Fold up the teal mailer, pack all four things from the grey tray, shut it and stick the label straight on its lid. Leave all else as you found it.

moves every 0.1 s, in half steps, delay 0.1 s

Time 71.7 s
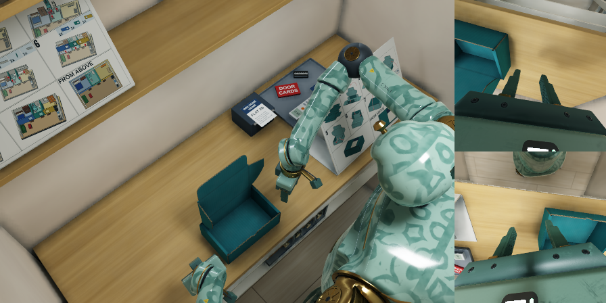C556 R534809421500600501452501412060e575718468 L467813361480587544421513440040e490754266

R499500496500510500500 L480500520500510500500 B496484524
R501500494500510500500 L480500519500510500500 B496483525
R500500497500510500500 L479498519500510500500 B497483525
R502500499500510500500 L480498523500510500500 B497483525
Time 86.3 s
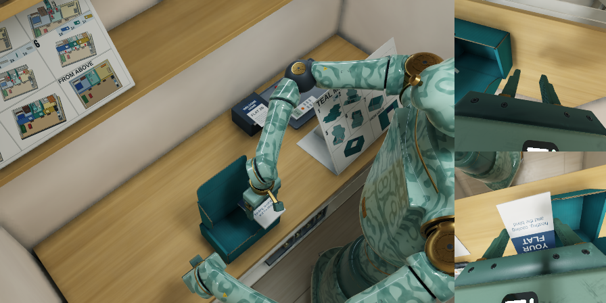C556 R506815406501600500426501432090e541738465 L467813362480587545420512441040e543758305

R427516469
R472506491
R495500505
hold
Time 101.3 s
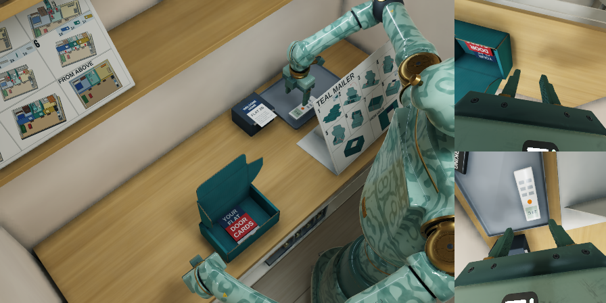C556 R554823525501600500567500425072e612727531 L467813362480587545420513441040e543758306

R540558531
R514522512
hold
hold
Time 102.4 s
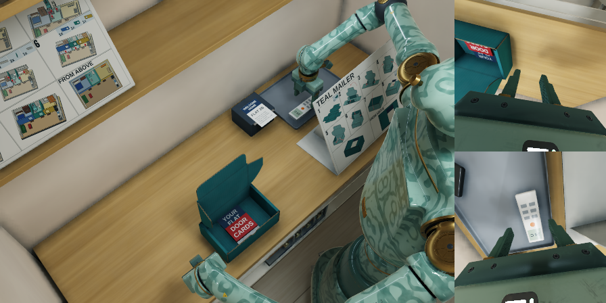C556 R557828528501600500566500425072e613728531 L467813363480587545420513441040e543758306

R501524496500500500497
R505548493
R505548495500500500497
R504534497
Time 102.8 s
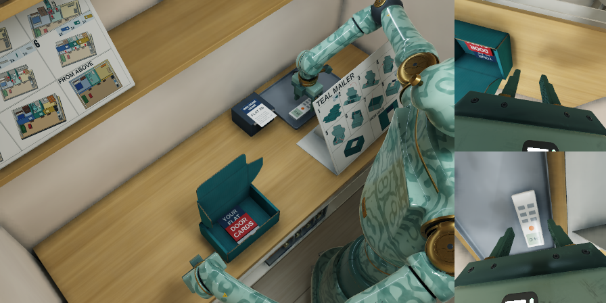C556 R557835527501600500566500425066e610731531 L467813363480587545420513441040e543758306

R502524500500500500497
R500520500
R500510500500500500497
hold
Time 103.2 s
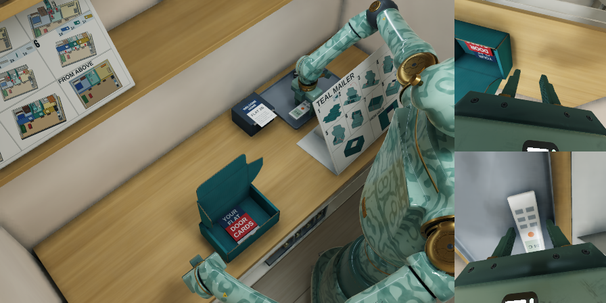C556 R557840527501600500566499425060e608733530 L467813362480587545420513441040e543758306

R502500500500500500497
hold
R500500500500500500497
R500498500
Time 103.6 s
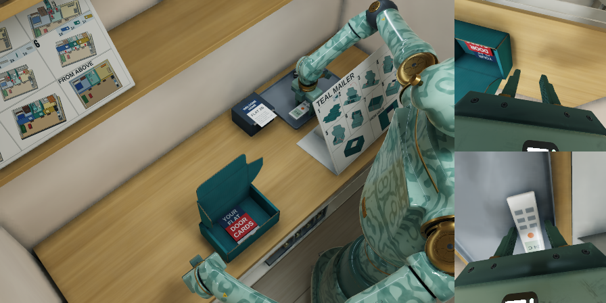C556 R557840527501600500566499425054e608734530 L467813362480587545420513441040e543758306

R500498500500500500497
hold
R500498500500500500497
hold
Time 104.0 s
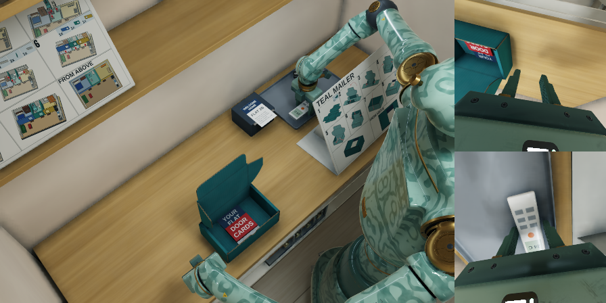C556 R557840527501600500566499425048e608733530 L467813362480587545420513441040e543758306

R500500500500500500497
hold
R502500500500500500497
hold
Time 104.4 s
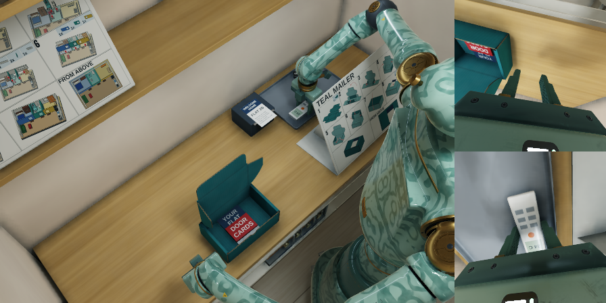C556 R557840527501600500566499425044e608734530 L467813362480587545420513441040e543758306

R502498500500500502497
hold
R500500500500500500500
R500492500
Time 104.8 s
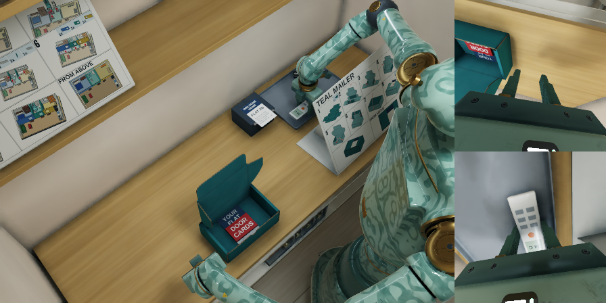C556 R557840527501600500566500425044e608733530 L467813362480587545420513441040e543758306

R500458498
R498418498
R495396497
R486392488
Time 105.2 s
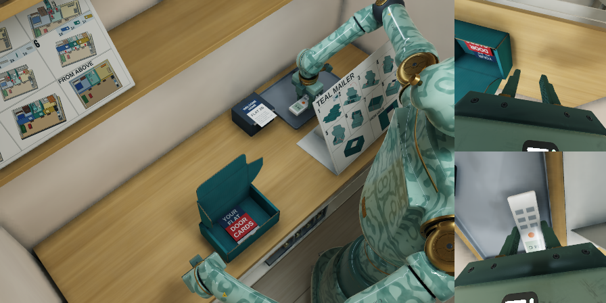C556 R556823526500600500566500425044e614727531 L467813362480587545420513441040e543758306

R462402471
R436416451
R410440431
R395460420e404522489
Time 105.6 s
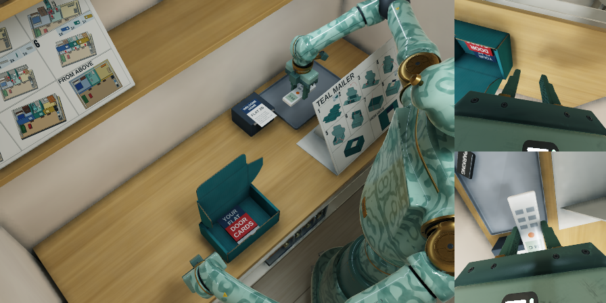C556 R545808517500600500566500425044e610727531 L467813363480587545420512441040e543758306

R390472415
R392470414
R407474404
R427474392
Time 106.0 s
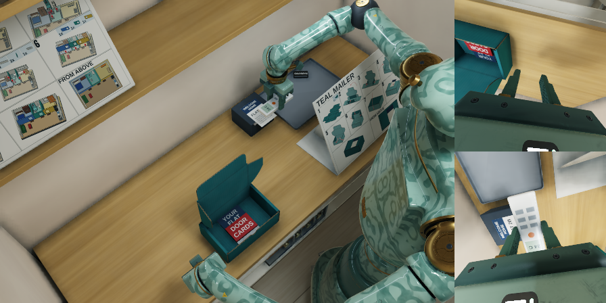C556 R523802499501600500566499425044e587730526 L467813363480587545420512441040e543758305

R478478380
R528482377
R567488382500502500500
R583492387
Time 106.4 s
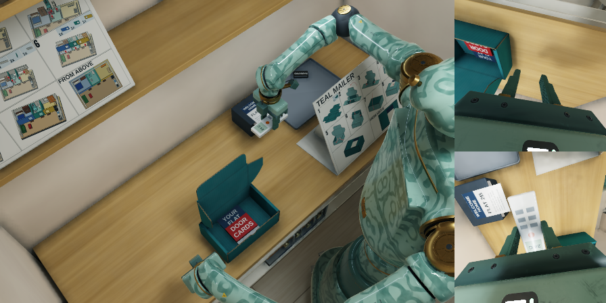C556 R525798473501600501566500425044e578731521 L467813362481587545420513441040e543758305

R586496386
R576500382
R544510376
R508522370
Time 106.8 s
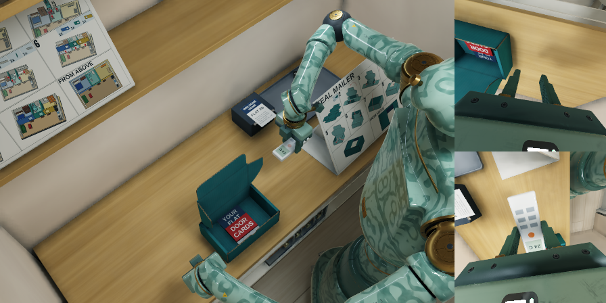C556 R539800445500600501566500425044e568733514 L467813362480587545420512441040e543758305

R474534373
R449542379498500500500
R430542387
R415540396
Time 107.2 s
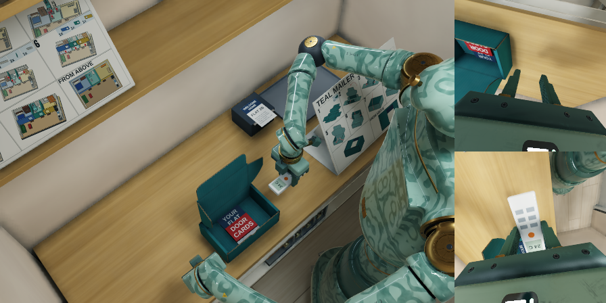C556 R529807423501600501566500425044e550739491 L467813362480587545420513441040e543758305

R398536413
R385534430
R377530442
R381528451
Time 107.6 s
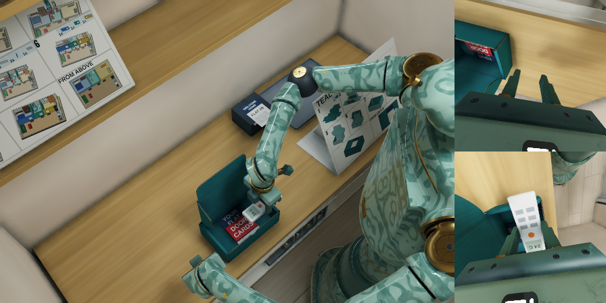C556 R503815406502600500566499425044e543745467 L467813362480587545420512441040e543758305

R423518470
R470506491
hold
R499500504
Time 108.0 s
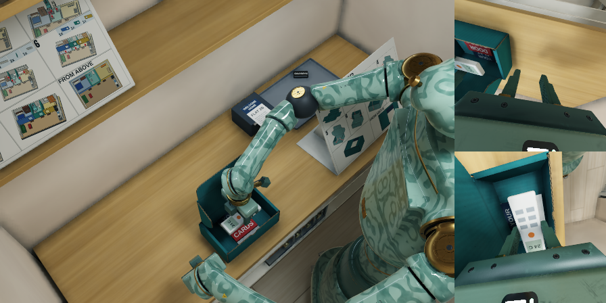C556 R496816403501600500566499425044e542746457 L467813362480587545420513441040e543758305

hold
hold
R498534502
R497566505500502500500
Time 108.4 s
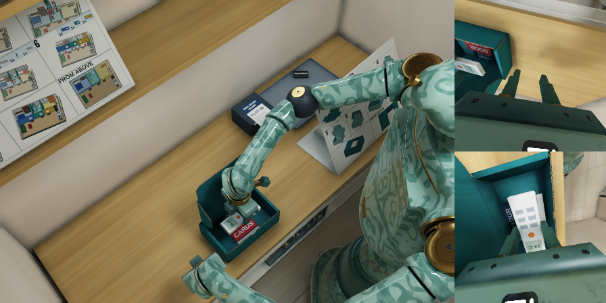C556 R496821403501600500566499424044e542748456 L467813362480587545420513441040e543758305

R499578504
R498568502
R500552500500500502500
R502534500500500502508
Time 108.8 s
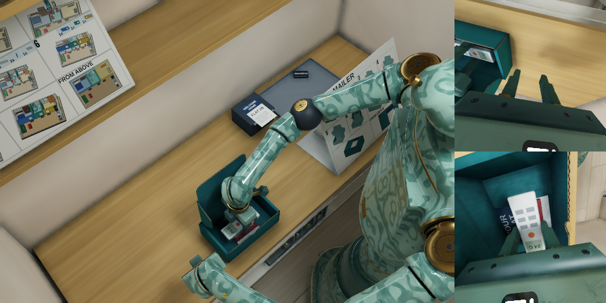C556 R495833404501600500565499424044e546755450 L467813362481587545420513441040e543758305

R502516502
hold
hold
R500490500
R500444500
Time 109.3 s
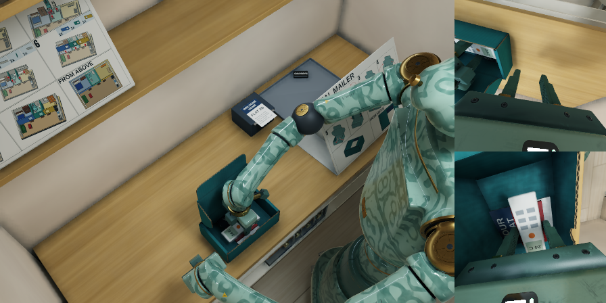C556 R496836404501600500565500424052e546756450 L467813362480587545420513441040e543758305

R504396501500500500505e477446551
R532388516500504500500e480438579
R564408535500510498507
R595446551500514498500
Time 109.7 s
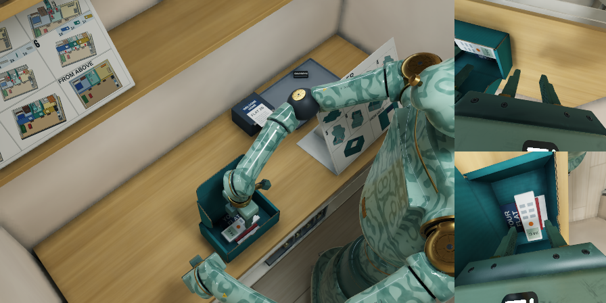C556 R500817406500600500564500423064e543745465 L467813362481587545420513441040e543758306

R613476562500518498507
R617490572502520498500
R607486582501522496500
R578476601499522496500
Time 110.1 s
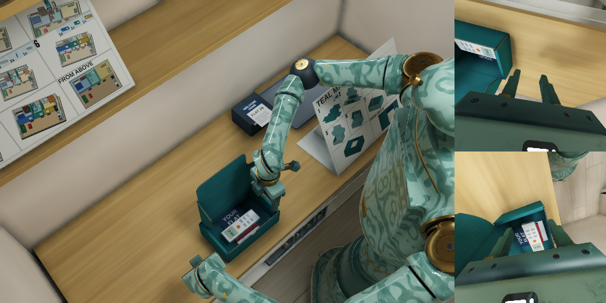C556 R524811421499600500551500414071e549741488 L467813362481587545420513441040e543758306

R546464617500522498500
R520458627502522498500
R502458630502522498500
R482466630502524498500
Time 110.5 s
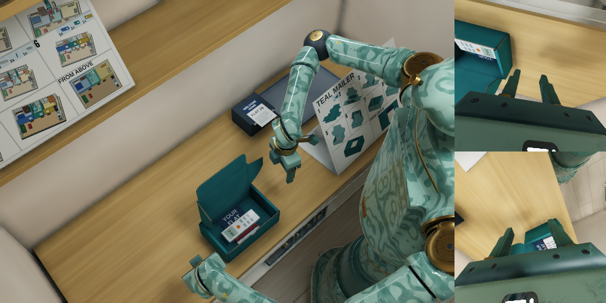C556 R530804443500600499539500408071e563734510 L467813363481587545420513441040e543758306

R463476627500524498500
R446488624500524498500
R437496620502524500500
R442502623502524500500
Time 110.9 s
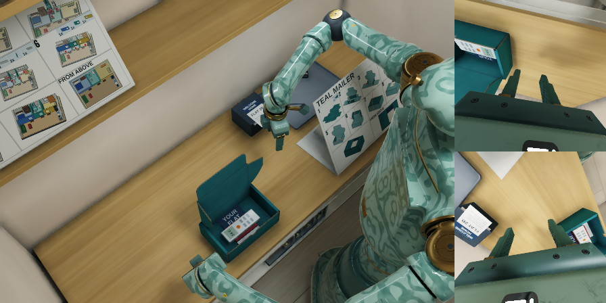C556 R521800470501600499523499403071e574730518 L467813362480587545420513441040e543758306

R457506626502522500500
R488510630502520502500
R518516631502516502500
R546520626502510502500
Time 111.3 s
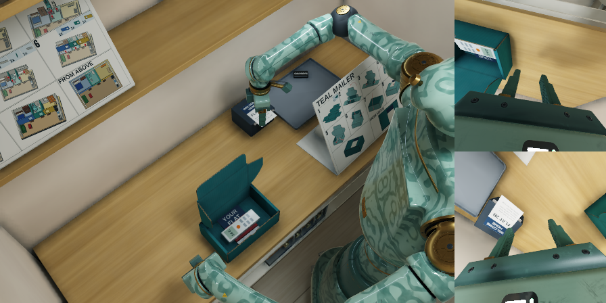C556 R515801496501600499507499400071e582730523 L467813362481587545420513441040e543758306

R563522616500506500500
R570522613500506500500
R574524612502506500500
R574524612502506500500
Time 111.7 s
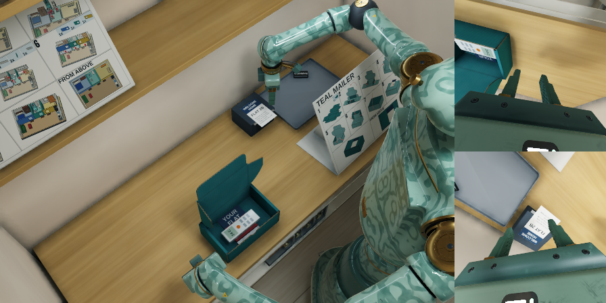C556 R528806521501600499502499400071e598729529 L467813362480587545420513441040e543758306

R574522610
R574522612500504500500
R574524610500506500500
R572530611
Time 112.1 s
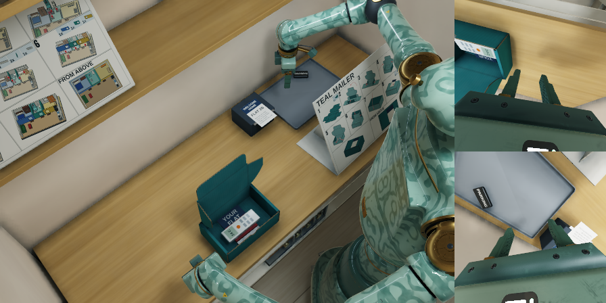C556 R543811545501600499499499400071e608728531 L467813362480587545420513441040e543758306

R569542605502504502500
R560566593
R549582574502502500500
R529558543
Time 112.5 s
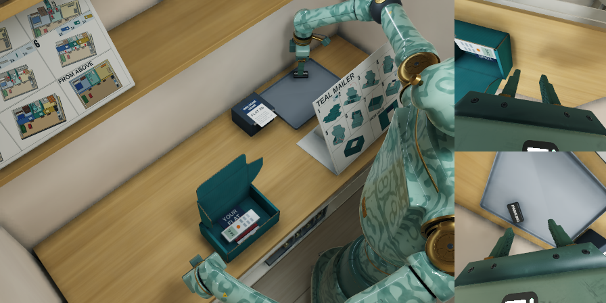C556 R557823566500600499496499400071e607732530 L467813362480587545420512441040e543758306

hold
hold
hold
R500500500
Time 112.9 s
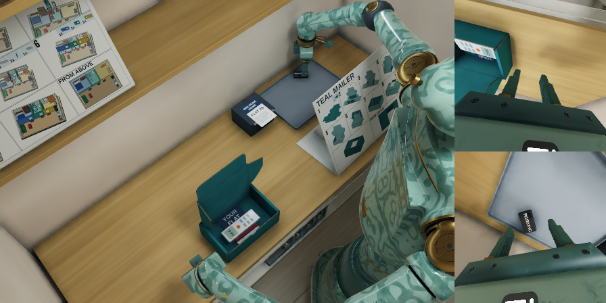C556 R559828569500600500496500400071e605734530 L467813362480587545420513441040e543758306

hold
R498514500500498500497
R494536503500492500500
R491548506500490500497
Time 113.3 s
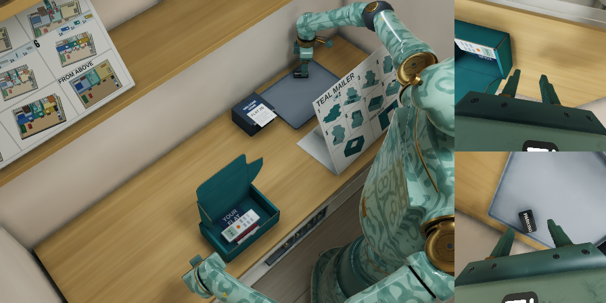C556 R559830570500600500497500400068e603737529 L467813362480587545420513441040e543758306

R493544505e463534485
R499532504500498500497
R500522502
R502516500500500500497
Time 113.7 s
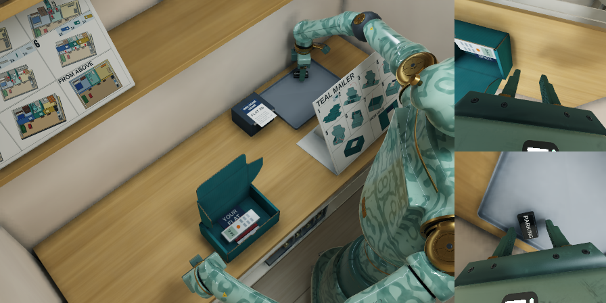C556 R557839571500600499501499400062e597743526 L467813362480587545420513441040e543758305

R500508500
R502502500500500500497
hold
R502498500500500500497
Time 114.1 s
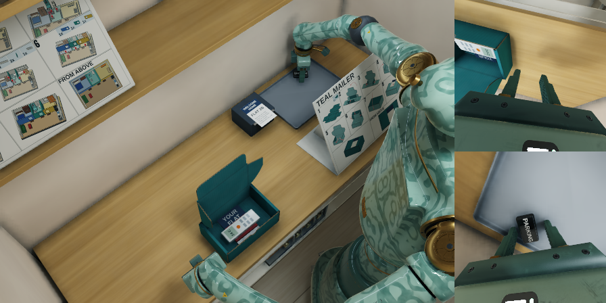C556 R557840571500600499501499400056e596744525 L467813362480587545420513441040e543758305

hold
R500498500500500500497
hold
R500498500502500500497
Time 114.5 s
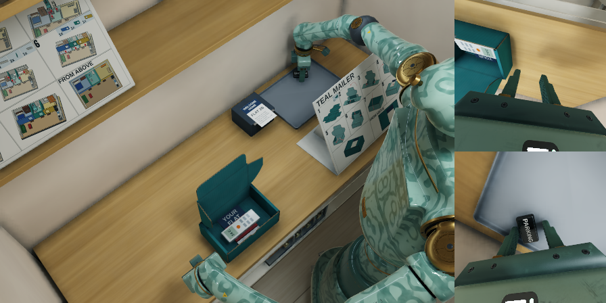C556 R557840571501600499501499400050e596744525 L467813362480587545420513441040e543758305

hold
R502500500500500500497
R502500500
R500500500500500500497
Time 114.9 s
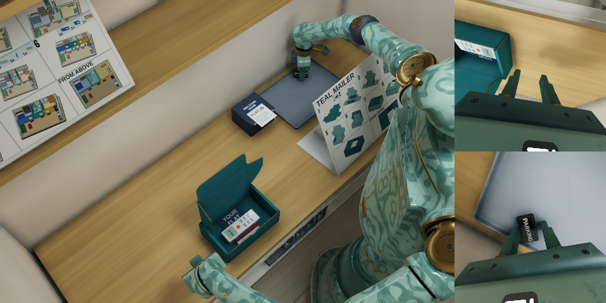C556 R558840571501600500501500400044e596744526 L467813363480587545420513441040e543758305

hold
R500498500500500500497
hold
R502500500500500500497
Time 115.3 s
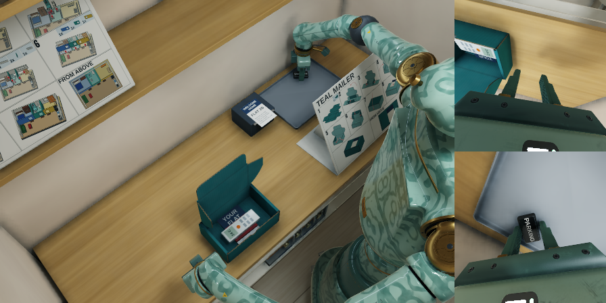C556 R557840571501600500501500400038e596744525 L467813362480587545420513441040e543758305

hold
R500500500500500500497
R500498498
R500498498500500500497
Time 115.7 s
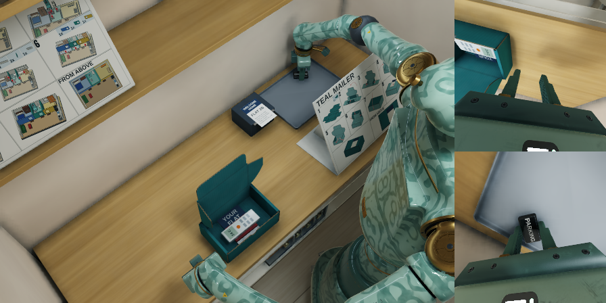C556 R557840571501600500501500400034e596744525 L467813362480587545420513441040e543758305

hold
R502478500
R500438500
R500408498
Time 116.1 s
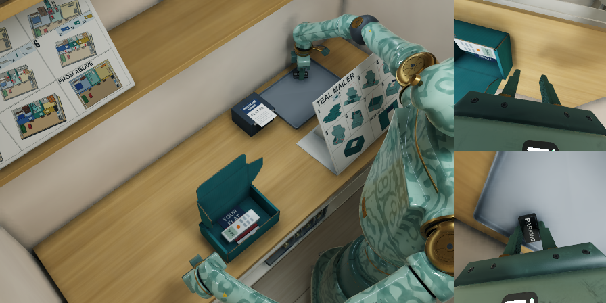C556 R557837571501600500501500400033e599739528 L467813363481587545420513441040e543758305

R497396493
R485400474498498500500
R470410449498496500500
R455432421500494500500
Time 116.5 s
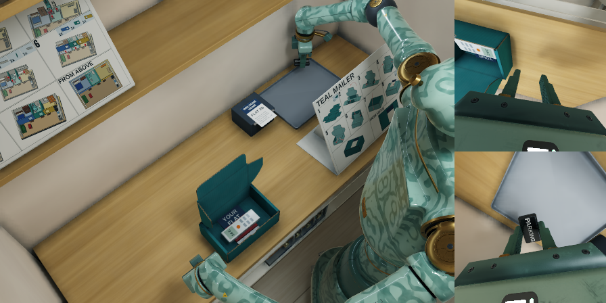C556 R555816567501600500502500400033e610728531 L467813362480587545420513441040e543758306

R440458397500494500500
R432474385498494500500
R429482381498492500500
R431482383498492500500
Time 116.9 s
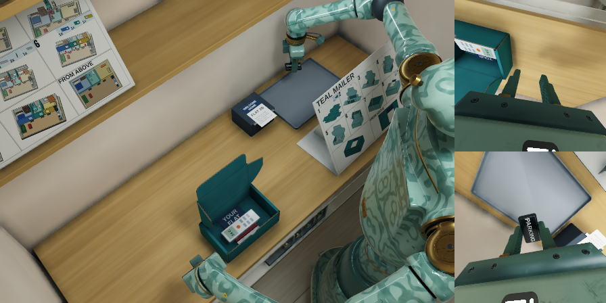C556 R541807543500600500507500400033e608727531 L467813362481587545420513441040e543758305

R433484382498492500500e446506492
R431482383498492500500
R431482383500492500500
R435484382500492498500
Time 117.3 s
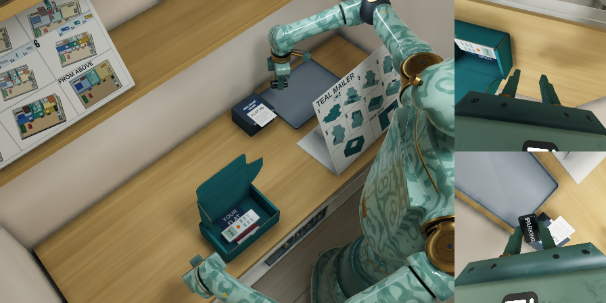C556 R528804521500600500512500401033e595729528 L467813362480587545420512441040e543758306

R437482382498492500500
R452482377498490500500
R480484371500484500500
R515486373500478500500
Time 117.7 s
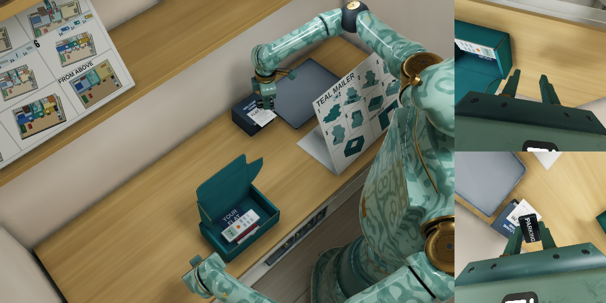C556 R517800496501600500519500402033e581731523 L467813363481587545420513441040e543758306

R549490379498476500500
R570492387498474500500
R583494391498472500500e486496492
R581496391500472498500
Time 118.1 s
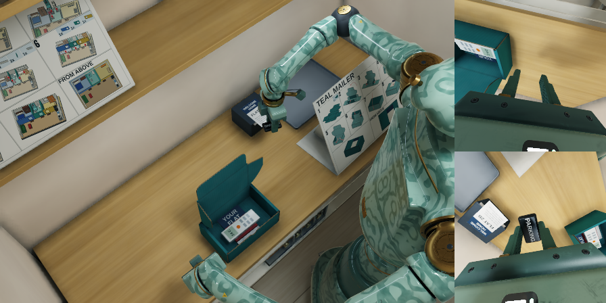C556 R527798470500600500537500407033e577731521 L467813363480587545420513441040e543758306

R574498386500472498500
R549508381498474498500
R512520378498478498500
R477532378498482498500
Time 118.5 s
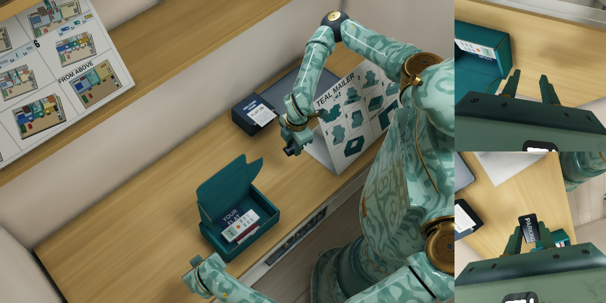C556 R540799446500600500554500416033e563733510 L467813362480587545420512441040e543758306

R453540381500486500500
R436540388500488500500
R422538397498490500500
R406536412498492500500
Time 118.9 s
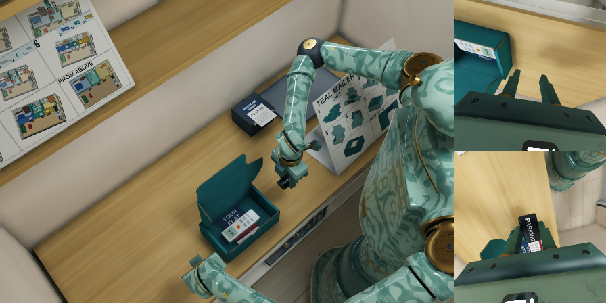C556 R529807422501600501562500422033e548740487 L467813362480587545420513441040e543758306

R391534429
R381532441498496502500
R374530446
R401522462
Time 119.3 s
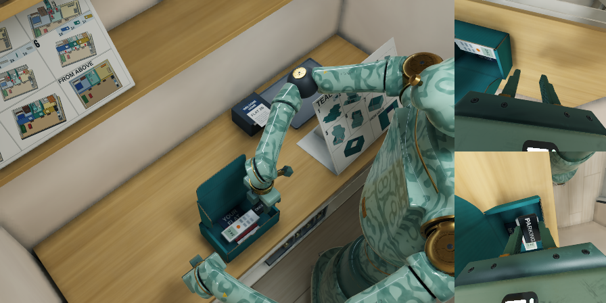C556 R506814406502600501565499424033e542745463 L467813362480587545420512441040e543758305

R450510483
hold
hold
R501500504498500502500
